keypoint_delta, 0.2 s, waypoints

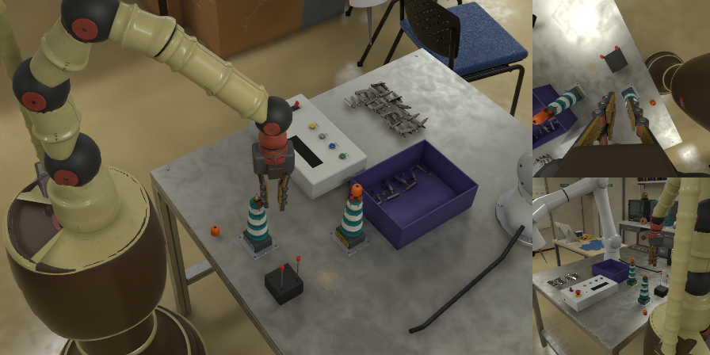R 9 1236 1036, 0 100 1, -99 1 -10, 23. Base. Camera 1498, 0 74 67, 100 1 0

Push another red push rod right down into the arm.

R526529462500500493500500502 B500500500
